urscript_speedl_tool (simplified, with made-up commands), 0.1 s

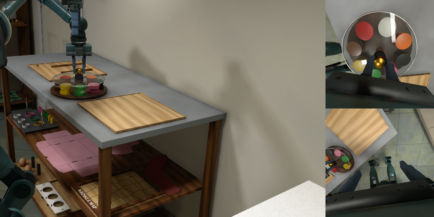R -281 200 1266, 0 100 0, 16 0 -99, 110. L -355 447 1637, 0 100 0, 97 0 26, 29. Base. Camera 1368, 2 35 94, 100 -6 0

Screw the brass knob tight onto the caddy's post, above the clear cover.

right: speedl(in_tool([0.000, 0.000, 0.000, 0.00, 0.00, 0.00]), a=5)
right: rq_move(0)
left: speedl(in_tool([0.000, 0.000, 0.000, 0.00, 0.00, 1.79]), a=5)
left: rq_move(214)
set_base([0.000, 0.000, 0.00])
